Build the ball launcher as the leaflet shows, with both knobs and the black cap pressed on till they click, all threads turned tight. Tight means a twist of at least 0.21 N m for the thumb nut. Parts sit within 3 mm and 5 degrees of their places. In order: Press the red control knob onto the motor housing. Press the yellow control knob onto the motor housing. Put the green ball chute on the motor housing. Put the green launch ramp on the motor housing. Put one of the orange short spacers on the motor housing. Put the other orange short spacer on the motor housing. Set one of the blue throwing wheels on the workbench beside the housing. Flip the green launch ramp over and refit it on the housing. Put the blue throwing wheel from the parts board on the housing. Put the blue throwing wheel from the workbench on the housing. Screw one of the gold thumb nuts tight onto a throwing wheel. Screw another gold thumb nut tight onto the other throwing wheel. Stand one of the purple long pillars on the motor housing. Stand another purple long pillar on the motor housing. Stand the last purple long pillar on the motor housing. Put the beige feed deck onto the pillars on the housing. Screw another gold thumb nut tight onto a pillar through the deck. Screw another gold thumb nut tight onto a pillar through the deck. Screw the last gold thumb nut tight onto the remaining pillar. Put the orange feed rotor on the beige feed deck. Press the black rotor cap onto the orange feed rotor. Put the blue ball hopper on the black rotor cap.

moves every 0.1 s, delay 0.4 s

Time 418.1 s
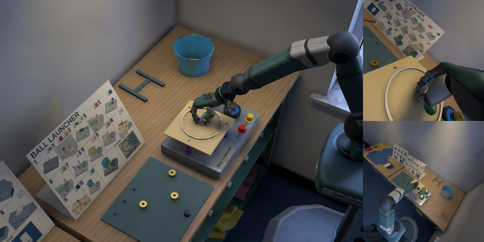C547 R524817541493600493406496535017t515529624i524561626m507561625e624713521

R500499499502497499500
R500499499502497499500
R500499499502497499500
R500499498502496499500
R500500498
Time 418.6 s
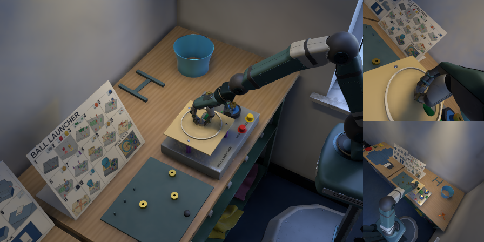C547 R524817541494600496405496531017t516529624i524561626m507560625e624713521

R501501499499500500500
R501501500498503501500
R501502500498503501500
R501503500498503501500
R501504499498502501500
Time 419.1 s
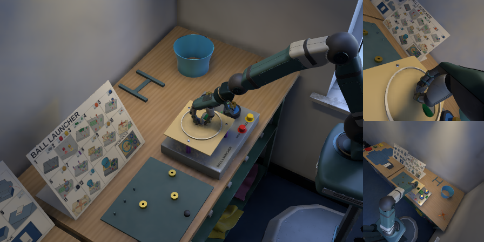C547 R524817541496600499404497527017t516529624i524562626m507560625e624714521

R501505499498502501500
R500499500500500500500
R500499500
hold
hold
